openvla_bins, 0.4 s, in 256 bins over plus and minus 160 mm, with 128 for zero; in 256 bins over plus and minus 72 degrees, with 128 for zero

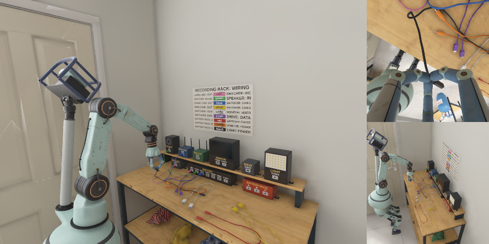R -180 306 1179, 12 99 4, 79 -7 -61, 0, tips 0 -2 132, 9 7 131, -8 5 131. Base. Camera 628, -5 -99 -15

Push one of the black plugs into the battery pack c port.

155 78 129 118 97 115 1 128 128 128 128 128 128 128 128 128 128 128 128
